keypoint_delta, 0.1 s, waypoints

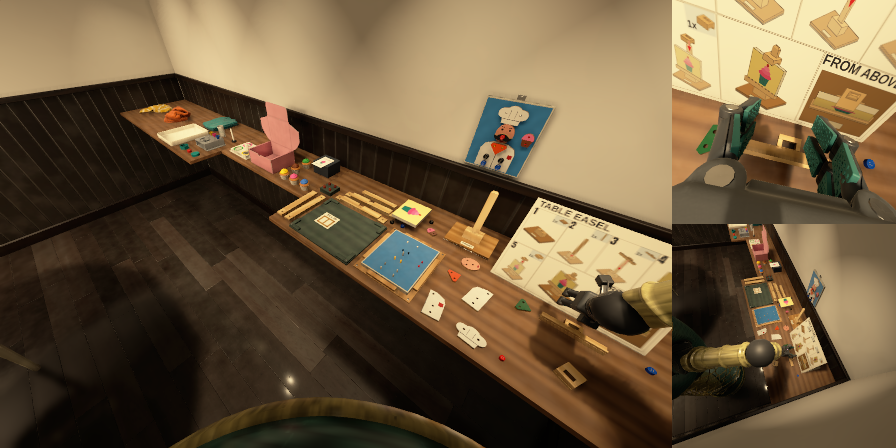R 703 648 388, 48 72 50, 71 1 -70, 68. Base. Camera 747, 0 65 76, 100 0 0

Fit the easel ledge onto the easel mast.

R512513475502500500501499500 B500500500
